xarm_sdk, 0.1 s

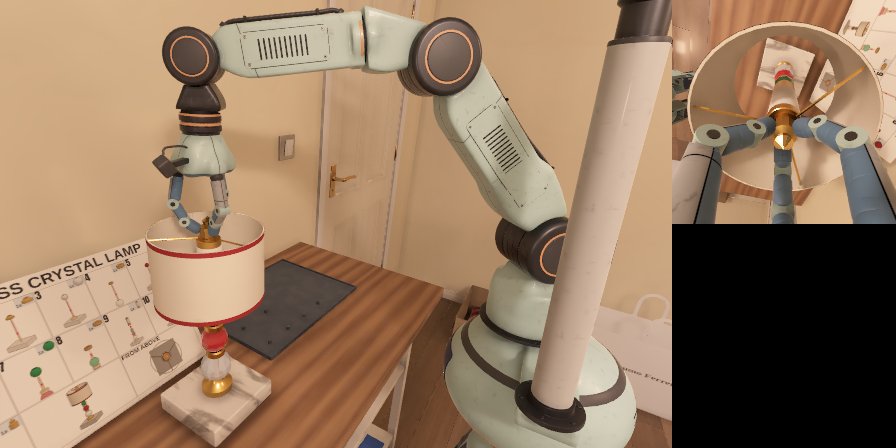R 471 346 383, 0 0 -100, 98 -22 0, 18, tips 0 -17 145, 14 10 145, -16 7 146. Base. Camera 13 726 612, 46 -81 -35, -86 -51 7
arm.set_servo_cartesian([470.7, 346.1, 382.5, -179.9, 0.2, 77.3])
arm.set_gripper_position(110)
arm.move_thumb(0.0, -17.1, 145.3)
arm.move_index(13.8, 9.9, 145.1)
arm.move_middle(-15.8, 7.5, 145.6)
base.move(0.0, 0.0, 0.0)

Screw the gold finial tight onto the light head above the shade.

arm.set_servo_cartesian([471.6, 345.6, 383.5, -180.0, -0.3, 51.0])
arm.set_gripper_position(94)
arm.move_thumb(0.0, 8.7, 129.1)
arm.move_index(-17.9, -7.1, 121.1)
arm.move_middle(16.5, -11.0, 119.5)
base.move(-0.1, 0.1, 0.0)
